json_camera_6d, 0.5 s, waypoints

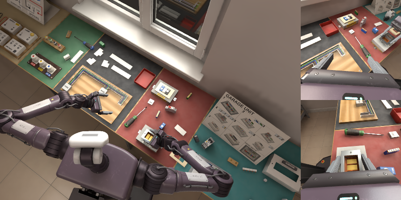R -13 225 1469, -60 -11 79, 56 -77 32, 65. L -260 24 1435, 67 8 73, 28 89 -36, 110. Base. Camera 1508, 1 -38 -92
{"right": {"position": [-0.013, 0.225, 1.469], "rotation": [-0.576, -0.631, -0.519, 0.557, -0.768, 0.315], "gripper": 0.065}, "left": {"position": [-0.260, 0.024, 1.435], "rotation": [0.683, -0.451, -0.575, 0.283, 0.888, -0.362], "gripper": 0.110}, "base": [0.000, 0.000, 0.000]}

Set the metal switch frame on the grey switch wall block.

{"right": {"position": [-0.013, 0.227, 1.475], "rotation": [-0.576, -0.631, -0.519, 0.557, -0.768, 0.315], "gripper": 0.055}, "left": {"position": [-0.260, 0.024, 1.435], "rotation": [0.682, -0.451, -0.575, 0.283, 0.888, -0.362], "gripper": 0.110}, "base": [0.000, 0.000, 0.000]}
